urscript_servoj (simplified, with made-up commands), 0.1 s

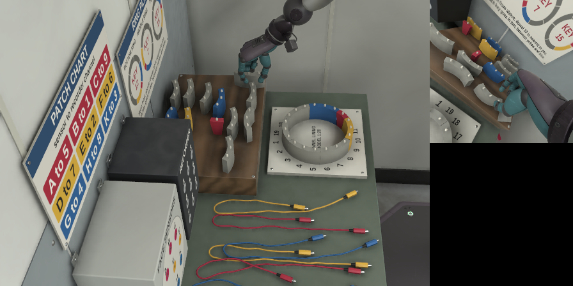R joints 39 44 31 95 -11 10 -21, 628 -107 84, 3 0 -100, 99 14 3, 14, tips 15 27 124, 15 68 125, 6 44 74, -10 40 66, -22 39 60. Torso joints 704. Base. Camera 522 1101 1064, 13 -69 -71, -99 -12 -7
servoj([0.6837, 0.7706, 0.5329, 1.6663, -0.1969, 0.1717, -0.3592])
rq_move(218)
set_thumb([0.015, 0.027, 0.124])
set_index([0.015, 0.068, 0.125])
set_middle([0.006, 0.044, 0.074])
set_ring([-0.010, 0.040, 0.066])
set_little([-0.022, 0.039, 0.060])
set_torso([0.704])
set_base([0.000, 0.000, 0.0000])

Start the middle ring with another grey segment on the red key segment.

servoj([0.6771, 0.7772, 0.5251, 1.6694, -0.1989, 0.1570, -0.3577])
rq_move(220)
set_index([0.015, 0.066, 0.125])
set_middle([0.006, 0.044, 0.075])
set_little([-0.022, 0.039, 0.059])
